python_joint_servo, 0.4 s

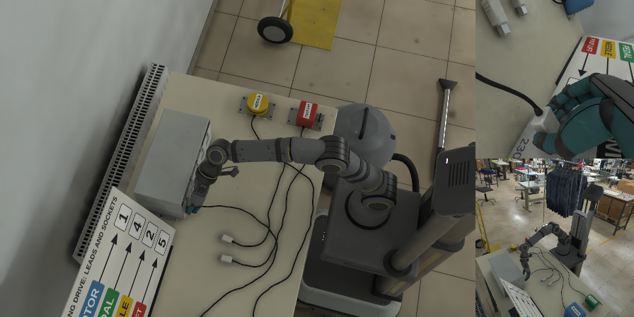R joints -6 34 2 73 41 53 -106, 597 172 56, 36 -1 -93, 4 100 0, 25, tips 13 22 104, 19 59 106, 5 60 106. Torso joints 454. Base. Camera 316 716 1633, 11 -42 -90, -97 -26 0
arm.servo_j([-0.111, 0.595, 0.043, 1.268, 0.709, 0.933, -1.843])
arm.gripper.move(0.025)
arm.move_thumb(0.013, 0.022, 0.104)
arm.move_index(0.019, 0.059, 0.106)
arm.move_middle(0.005, 0.060, 0.106)
torso.move(0.454)
base.move(0.000, 0.000, 0.000)

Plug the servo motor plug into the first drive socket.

arm.servo_j([-0.111, 0.591, 0.041, 1.273, 0.707, 0.931, -1.843])
arm.gripper.move(0.039)
arm.move_thumb(0.013, 0.015, 0.104)
arm.move_index(0.018, 0.065, 0.105)
arm.move_middle(0.004, 0.066, 0.105)
